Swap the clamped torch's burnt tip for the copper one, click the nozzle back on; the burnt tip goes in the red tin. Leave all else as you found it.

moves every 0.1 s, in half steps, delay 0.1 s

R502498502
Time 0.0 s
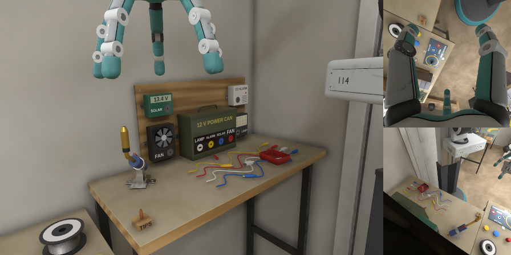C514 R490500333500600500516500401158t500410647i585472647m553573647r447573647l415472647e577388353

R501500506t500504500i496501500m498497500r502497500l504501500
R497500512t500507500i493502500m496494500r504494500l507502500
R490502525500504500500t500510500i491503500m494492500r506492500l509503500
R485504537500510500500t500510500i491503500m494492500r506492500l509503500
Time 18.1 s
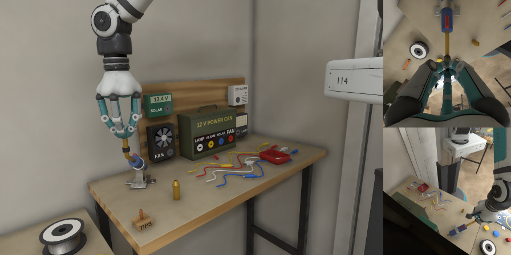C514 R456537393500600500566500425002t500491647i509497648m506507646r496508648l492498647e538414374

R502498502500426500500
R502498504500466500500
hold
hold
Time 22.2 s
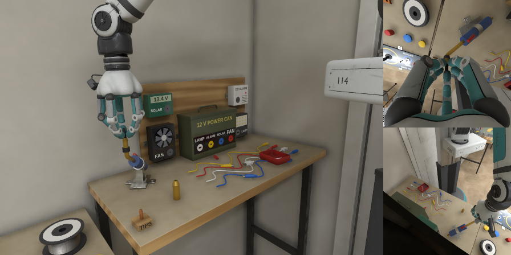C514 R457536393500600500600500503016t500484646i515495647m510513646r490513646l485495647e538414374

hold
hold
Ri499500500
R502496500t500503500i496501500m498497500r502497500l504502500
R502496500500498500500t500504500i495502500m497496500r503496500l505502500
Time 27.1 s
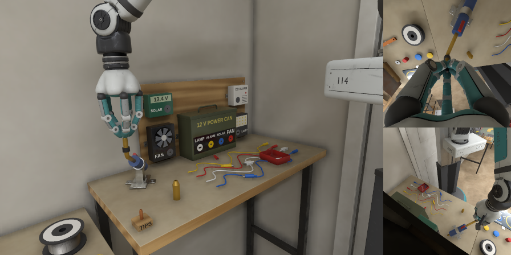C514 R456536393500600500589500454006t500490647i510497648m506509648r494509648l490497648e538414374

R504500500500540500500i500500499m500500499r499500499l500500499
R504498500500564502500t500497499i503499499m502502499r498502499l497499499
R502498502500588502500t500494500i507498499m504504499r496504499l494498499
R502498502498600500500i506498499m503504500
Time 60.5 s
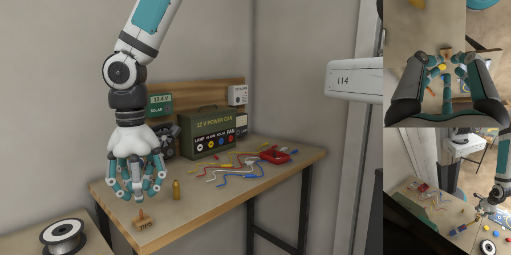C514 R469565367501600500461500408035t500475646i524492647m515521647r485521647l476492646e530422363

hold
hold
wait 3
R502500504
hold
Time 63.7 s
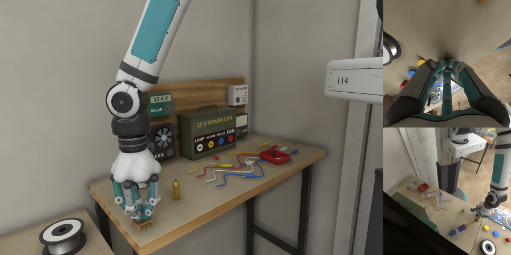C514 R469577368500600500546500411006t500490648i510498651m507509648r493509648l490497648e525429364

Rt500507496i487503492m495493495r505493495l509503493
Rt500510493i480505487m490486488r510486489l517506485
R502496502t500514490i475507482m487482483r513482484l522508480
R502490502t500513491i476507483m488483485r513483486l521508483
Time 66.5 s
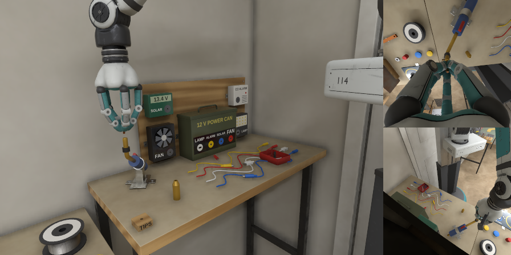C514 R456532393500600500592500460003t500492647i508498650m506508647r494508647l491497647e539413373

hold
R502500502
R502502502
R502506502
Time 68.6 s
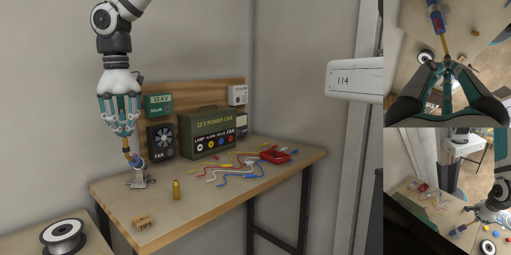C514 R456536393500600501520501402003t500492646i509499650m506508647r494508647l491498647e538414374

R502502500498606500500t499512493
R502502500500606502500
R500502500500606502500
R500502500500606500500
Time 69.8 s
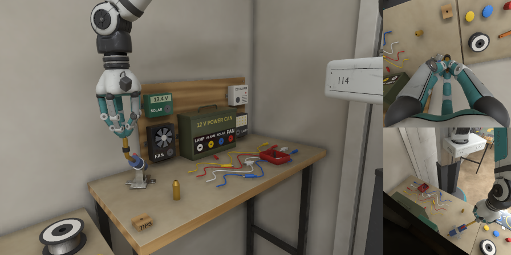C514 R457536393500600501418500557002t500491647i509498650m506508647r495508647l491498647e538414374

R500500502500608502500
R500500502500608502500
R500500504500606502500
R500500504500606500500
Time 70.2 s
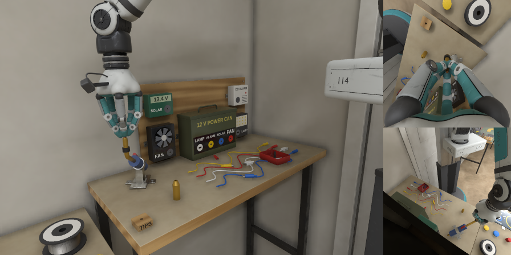C514 R457536393500600500483500599002t500491647i509498650m505508647r494507647l491498647e538414374

R502500504500606500500
R502500504500606502500
R502500502500606502500
R502500502500606500500
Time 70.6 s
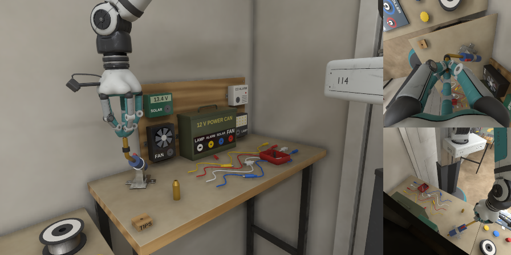C514 R456536393499600500559500581002t500491647i509498650m505508647r494507647l491498647e538414374

R502500502500606500500
R502500502500600500500
R502496502500578500500t499511494m485483485r515483485l524509482
R502494502500552500500
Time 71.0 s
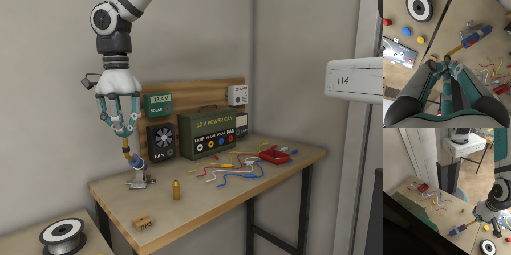C514 R456536393500600500598500519002t500491647i509498650m505508647r494507647l491498647e538414374

R502490502500532500500
R502488502500520500500
R502488502500510500500
hold
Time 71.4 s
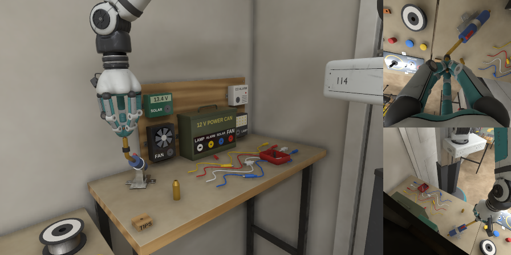C514 R456536393500600500600500496003t500491647i509498650m505508647r494508647l491498647e538414374

hold
Rt499509495i478504486m489487489r511487489l519507486
R502490502500496502500t500503499i492501496m496496497r504495497l507503496
R502490502500488502500t500499500i500500499m500501500r500501500l499500500
R502490502500480500500i501500499
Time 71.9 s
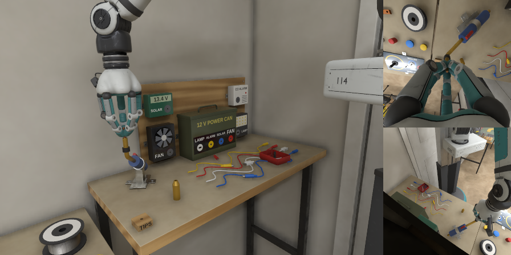C514 R456535393500600500600500498004t500490648i509497650m506508647r494508647l490497648e538414374

R502498500500470500500t500499499i502500498m501501499r500501499l500500499
R502506500500460500500l500500499
R502506500500436500500t500497500i503499499m502502500r499502499l498499499
R502502500500412500500t500494499i507498499m504504500r496505499l494498499
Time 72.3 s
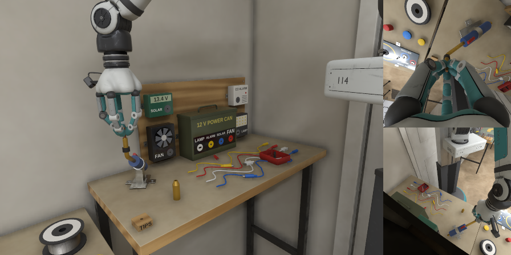C514 R456535393500600500597500524008t500489647i511497648m506510646r493510647l488497648e538414374

R502500500500400498500t500495500i505498499m503503500r496505500
R502500500500398498500r498503500l497499500
R502498500500398500500t500499500r500500501
R504498500500398500500t500501500i500500499r501499500l501500500
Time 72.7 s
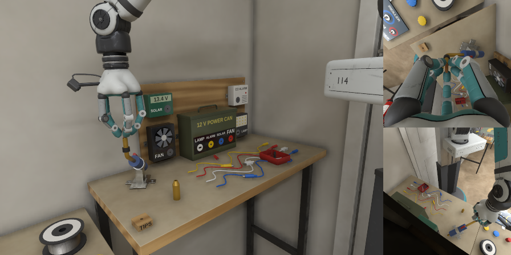C514 R456536393500600500555500584017t500483647i516495647m509513646r489514646l484495647e538414374

R504498502500398500500t500501500
R502498502500398500500i499500500
R502498500500398500500
R502498500500398500500
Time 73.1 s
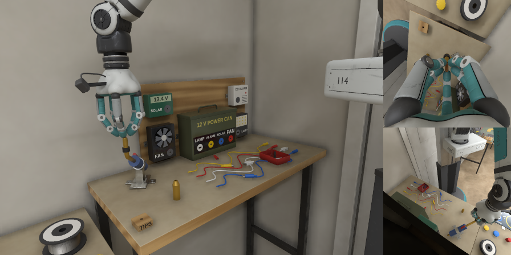C514 R456536393500600500481500598016t500484647i516495647m510513646r490513647l484495647e538414374

R502498500500398500500
R502498500500398500500
R502498500500398500500
R502498500500398500500
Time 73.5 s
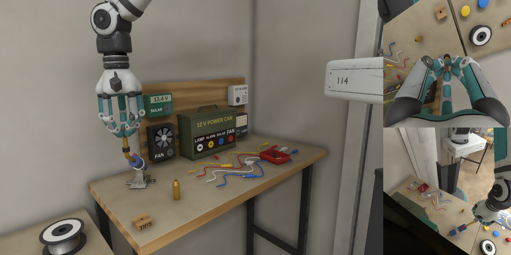C514 R456536393500600500418499557016t500484647i515495647m510513646r490513647l484495647e538414374

R502498500500398500500
R502498500500398500500
R502498502500398500500
R502498502502398500500
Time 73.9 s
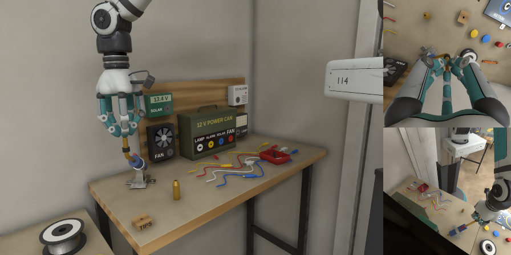C514 R456536393500600500401500483016t500484647i515495647m510513646r490513647l484495647e538414374

R502498500502398500500
R502498498500398500500
R502498500500398500500
R502498502500400500500
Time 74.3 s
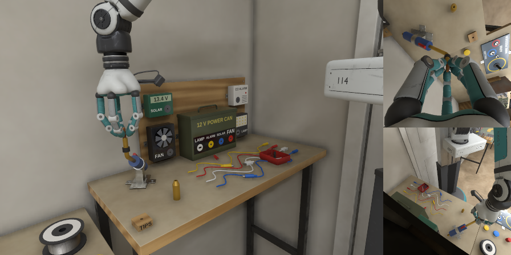C514 R456536393500600500441500419016t500484647i515495647m510513646r490513647l484495647e538414374

R502498500500400500500
R504498500500398500500
R504498500502398500500
R502498500502398500500
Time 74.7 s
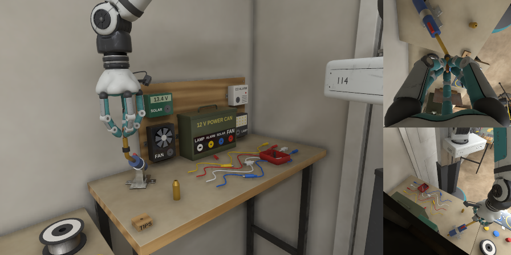C514 R457536393500600500514500401016t500484647i515495647m510513646r490513647l484495647e538414374

R502498500500398500500
R502498502500398500500
R502498502500398500500
R502498500500424500500
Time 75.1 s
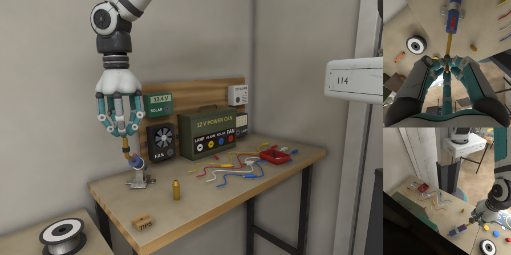C514 R456535393500600500585500447016t500484647i515495647m510513646r490513647l484495647e538414374

R502500500500466500500
hold
R502498500
hold
hold
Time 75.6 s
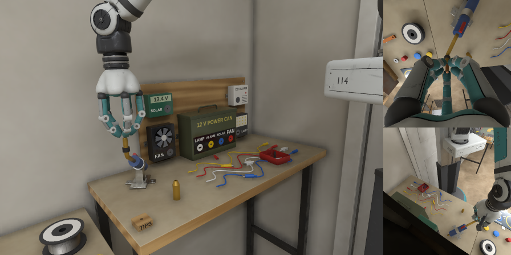C514 R456536393500600500592500460016t500484647i515495647m510513646r490513647l484495647e538414374

hold
R504498500
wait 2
Rt500501500i499500500
Rt500504500i496501500m498497500r502497500l504501500
R502500500500502500500t500505500i495502500m497496500r503496500l505501500
Rt500505500i494502500m497496500r503496500l505502500
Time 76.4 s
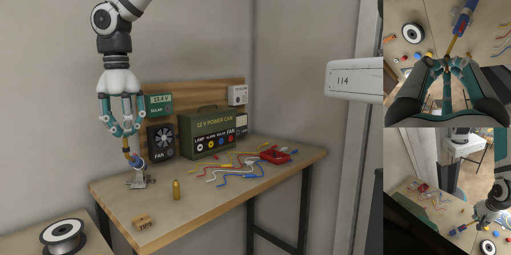C514 R457536393500600500592500460015t500486647i514495647m509513647r491513647l485495647e538414374

R502498500500504500500t500506500i494502500m497496500r503496500l505502500
R502498500500510500500t500506500i492502501m497495500r503495500l506502500
R502498500500516500500t500502499i492502501m496494500r504495499l508502501
R502500500500526500500t500504498i494502498m496494500r502497498
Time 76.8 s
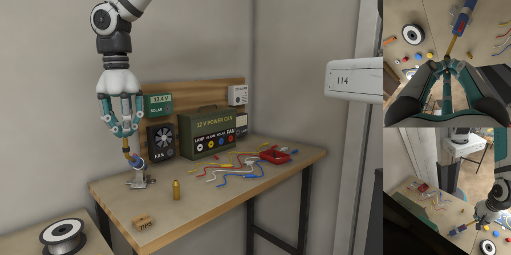C514 R456536393500600500590500456006t500490648i510497649m507509648r493509648l489497648e538414374

R502504500500538500500t500509494i486505490m494491493r506491493l511503492
R502504500500564500500t500515492i479508484m489485486r511485488l519506484
R502502500500590500500t500518489i474509479m485481481r513481484l524507479
R504500500500600502500t500517490i474508481r513482485l523507482
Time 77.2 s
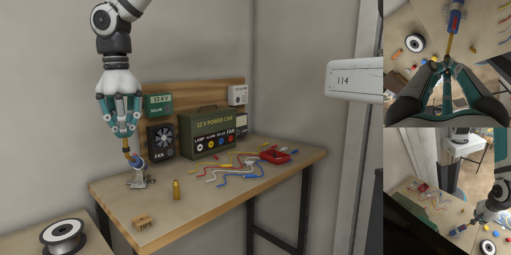C514 R456536393500600500572500430003t500492647i508497649m506508648r494508647l491497649e538414374

R504498500500602502500t500516490
R502498500500602500500m486482484l522507484
R502498500498602500500
R502498498500602500500
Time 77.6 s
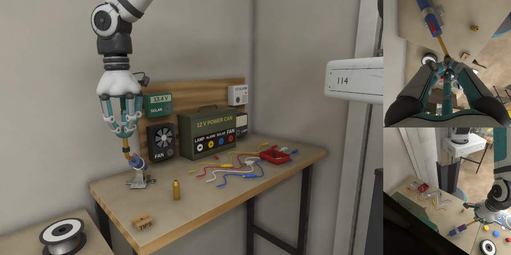C514 R457536393500600501503501400002t500492647i508498649m506508647r494508647l491497647e538414374

R502498498500602500500
R500498500500602502500
R500498500500602502500
R500498500500602500500
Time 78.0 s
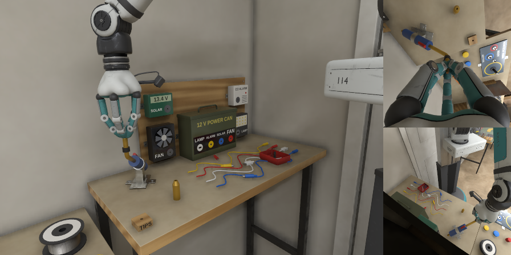C514 R457536393500600500433500426002t500492647i508498649m506508647r495508647l491498647e538414374

R500498500500604500500
R500498500500604502500
R500498500500602502500i474508481r512482486
R500498500500602502500
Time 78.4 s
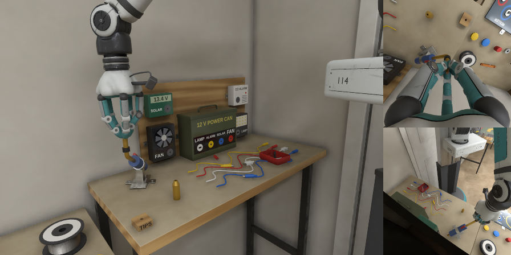C514 R457536393500600501400500495002t500492647i508498649m506508647r495508647l491497647e538414374

R500498502500602502500
R500498502500602502500
R500496502500602500500
R500496502500602500500
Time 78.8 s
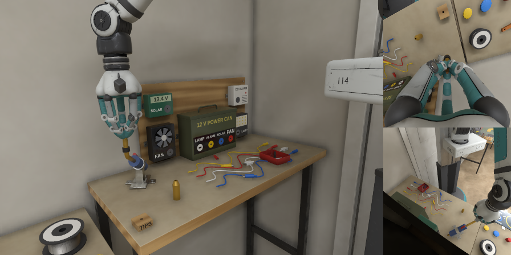C514 R457536393500600501425500566002t500492647i508498649m506508647r494508647l491497647e538414374

R500498502500602502500
R502498502500602502500i473506480m485482484
R502496502500602502500
R502496502500602500500
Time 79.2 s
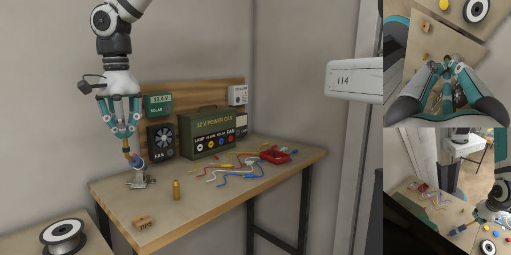C514 R457536393500600500492500600002t500492647i508498649m506508647r494508647l491497647e538414374

R502496502500602500500
R502496502500602502500
R504496502500602502500
R504496502500602500500
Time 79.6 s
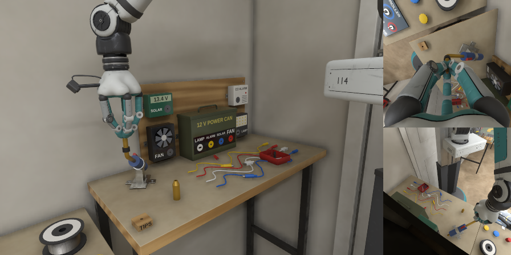C514 R456536393500600500564500577002t500492647i509498649m506508647r494508647l491497647e538414374

R504496502500602500500
R504496502500602500500t501515490m485483484l523507483
R504496500500576500500i473506480r512483486
R504496500500534500500
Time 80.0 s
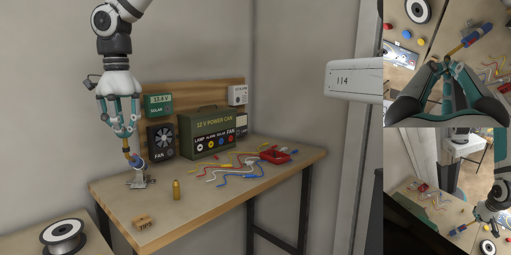C514 R456536393499600500599500510002t500492647i508498649m506508647r494508647l491497647e538414374

hold
hold
Rt500511494i480505487m489488490r508488491l516506489
R502496500500496500500t500503498i494501497m497496497r503496498l505502497
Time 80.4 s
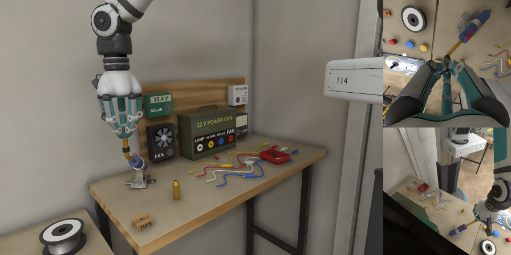C514 R456536393499600500600501495002t500492647i508498648m506508647r494508647l491497647e538414374

R502496500500488500500t500499500i500500499m500501500r500501500l499500500
R504496500500480500500i501500499
R502496500500470500500m500500499r500501500
R502498500500460500500t500500499i501500499m500500499r500501499l500500499
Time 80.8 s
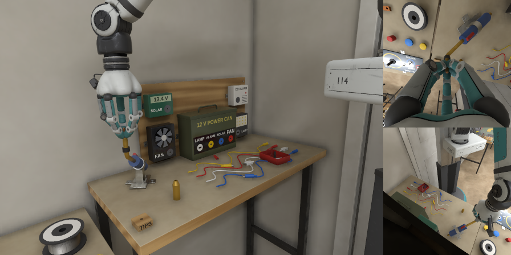C514 R457536393499600500600501503006t500490648i510497649m507509647r493509647l489497648e538414374

R502498500500436500500t500497499i503499499m502502499r498502499l497499499
R504498500500412500500t500493499i508497499m504505500r496505499l494498499
R502498500500400500500i506498499m504505500r497505500l494498499
R502498500500398500500t500497500i503499499m502502500r499502500l497499499
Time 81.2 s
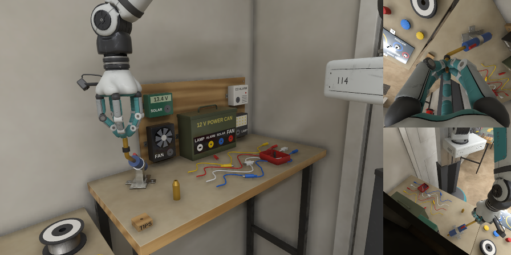C514 R457536393499600500587500549011t500487647i513496647m508511646r491511646l487496647e538414374

R502498500500398500500l499500500
R502498502500398500500t500501500l501500500
R502498502500398500500
R502498500500398500500
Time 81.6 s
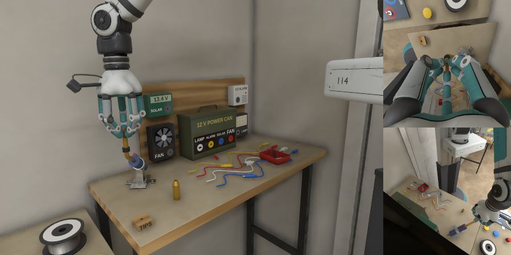C514 R456536393499600500528500596017t500484646i516495646m510513646r490513646l484495646e538414374

R502498500502398500500
R502498500502398500500
R502498500500398500500
R502498500500398500500
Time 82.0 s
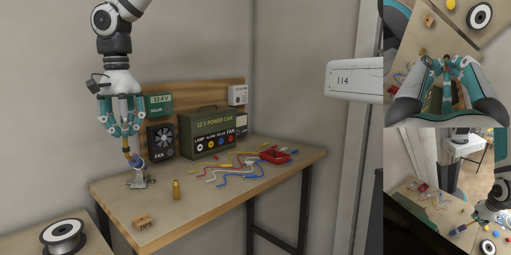C514 R456536393500600501453499589017t500484646i516495646m510513646r490513646l485495646e538414374

R502498502500398500500
R502498500500398498500
R502498500500398498500
R502498500500398500500
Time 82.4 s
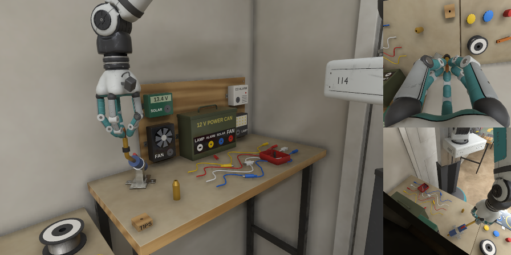C514 R456536393500600500405500531017t500484646i516495646m510513646r490513646l485495646e538414374

R504498500500398500500
R504498500500398500500
R502498500500398500500
R502498502500398500500
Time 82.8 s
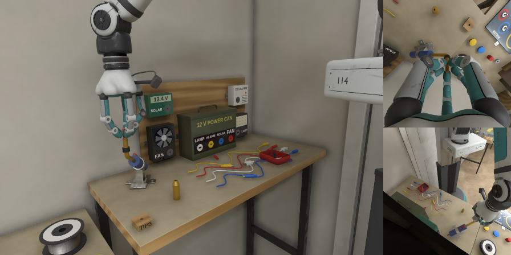C514 R457536393500600500410500456017t500484646i516495646m510513646r490513646l485495646e538414374

R502498500500398500500
R502498500500398500500
R502498500500398500500
R502498500500400500500
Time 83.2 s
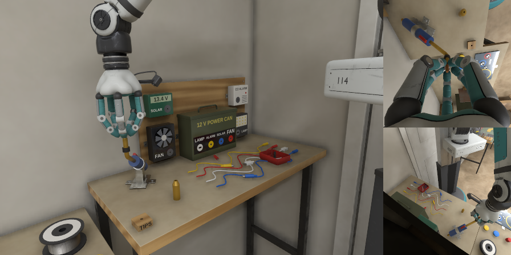C514 R457536393500600500467500406017t500484646i516495646m510513646r490513646l485495646e538414374

R502498500500400502500
R502498500500398502500
R502498502500398500500
R502498502500398500500
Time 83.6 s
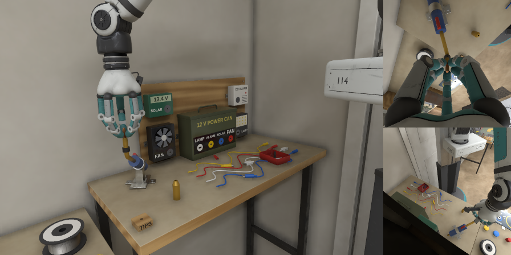C514 R456536393500600500541500409017t500484646i516495646m510513646r490513646l485495646e538414374

R502500500500398500500
R504498500500424500500
R502498500500466500500
hold
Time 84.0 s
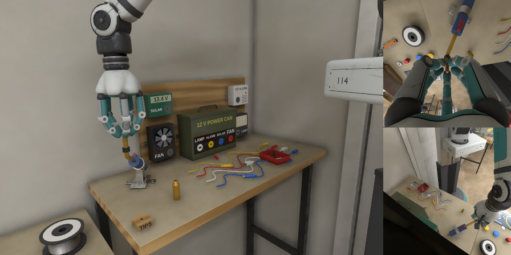C514 R457536393500600500590500457017t500484646i516495646m510513646r490513646l485495646e538414374

hold
hold
Rt500503500i497501500m498497500r502498500l503501500
R504498500500502500500t500504500i496501500m497497500r502497500l504502500
Rt500505500i496501500m497496500r503497500l504502500
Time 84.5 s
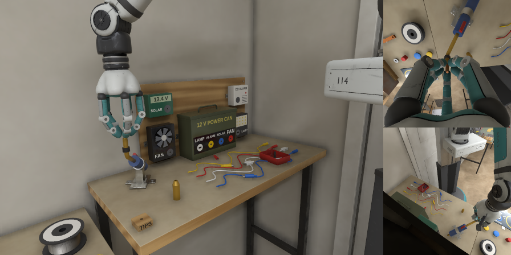C514 R456536393500600500591500460014t500486646i515495646m509512647r491512646l486495647e538414374

R502498500500504500500t500505500i496501500m497496500r503496500l505502500
R502498500500510500500t500505500i495501500m497496500r503496500l505501500
R502498500500516500500t500505500i495502500m496495500r503496500l506501500
R502500500500526502500t500501499i494502499m495494501r504495499l508502501
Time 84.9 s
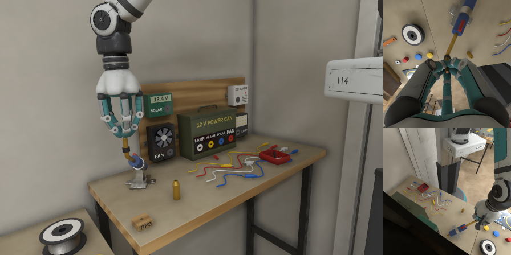C514 R456536393500600500589500455006t500490648i512496648m507509648r493510647l490497648e538414374

R502502500500540502500i493502501m498497499r502497500l503501500
R502502502500566500500t500508496i491503494m493490492r505492494l510504492
R502502502500588500500t500514492i483506487m488484485r509486488l518506485
R502502500500600500500t500518490i478508481m485480482r513481484l524508481
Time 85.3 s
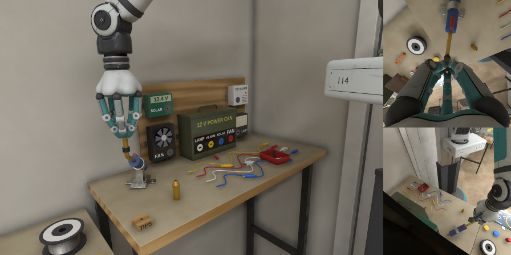C514 R456536393500600500564500424003t500491647i509497649m506508649r495508647l491497649e538414374

R502498500500602500500t500516490m485480482r512481485l523507483
R502498500500602500500i479507484r511482486
R502498500500602500500
R502496500500602500500t500515491
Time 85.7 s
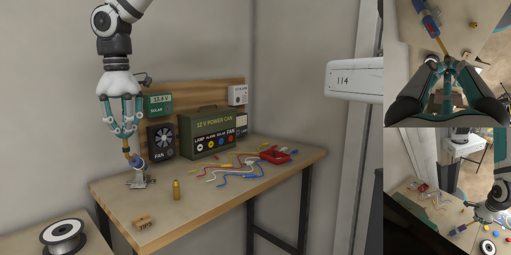C514 R457537393500600500493500400002t500492647i509497647m506508648r495508646l492497647e538414374

R502496500500602500500
R502498500500602502500
R502496500500602502500
R502496500500602500500
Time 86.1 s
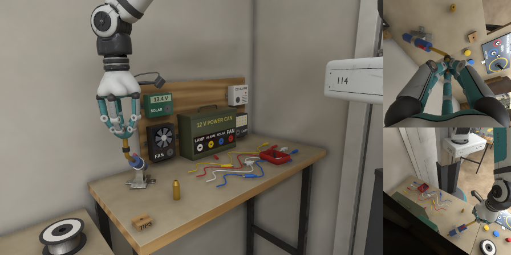C514 R457537393500600501426500433002t500492647i509497647m506508648r495508646l492497647e538414374

R502498500498602500500
R502496500498602502500
R502496500500602500500
R502496500500602500500
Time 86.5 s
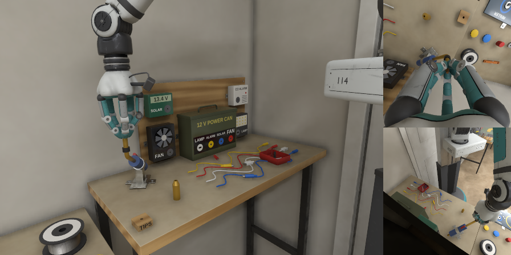C514 R457537393500600500400500504002t500492647i509497647m506508648r495508646l492497647e538414374

R502496500500602500500
R502496500500604502500
R500496500500604502500
R500496502500602500500
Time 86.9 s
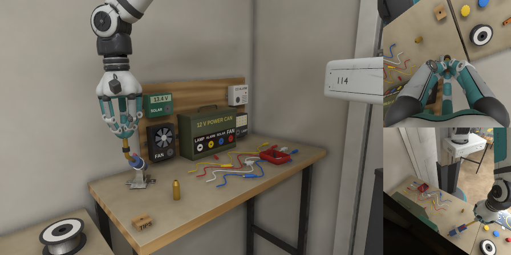C514 R457537393500600501432499573002t500492647i509497647m506508648r495508646l492497647e538414374

R502496502500602500500
R502496502500602502500
R502496502500602502500
R502496502500602502500i480508485m485481483r510482486l523507483
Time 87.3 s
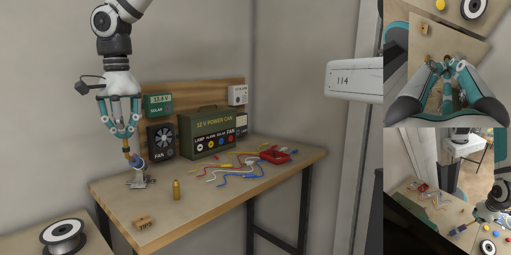C514 R457537393500600500502500600002t500492647i509497647m506507648r495508646l492497647e538414374

R502496502500602500500
R502496502500602500500
R502496502500602500500
R502496502500602502500
